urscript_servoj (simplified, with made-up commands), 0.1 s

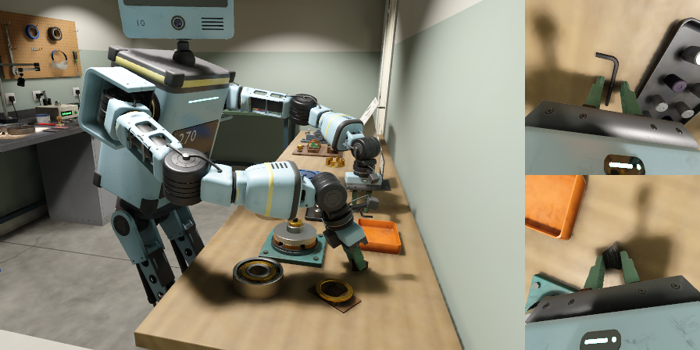R joints 86 27 -74 61 -105 60 -12, 670 -180 22, 32 29 -90, 67 -74 0, 29. L joints 102 18 -106 52 -84 71 -39, 623 181 12, 1 -1 -100, -96 -29 0, 30. Torso joints 468. Base. Camera 773 -982 478, -38 87 -30, 92 40 0
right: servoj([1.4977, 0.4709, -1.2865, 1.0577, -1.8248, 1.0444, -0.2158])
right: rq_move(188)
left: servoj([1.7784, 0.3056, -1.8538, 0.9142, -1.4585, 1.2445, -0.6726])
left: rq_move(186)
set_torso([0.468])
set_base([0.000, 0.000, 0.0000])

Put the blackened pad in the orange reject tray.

right: servoj([1.4984, 0.4718, -1.2863, 1.0592, -1.8249, 1.0451, -0.2151])
right: rq_move(253)
left: servoj([1.7796, 0.3076, -1.8542, 0.9202, -1.4586, 1.2445, -0.6691])
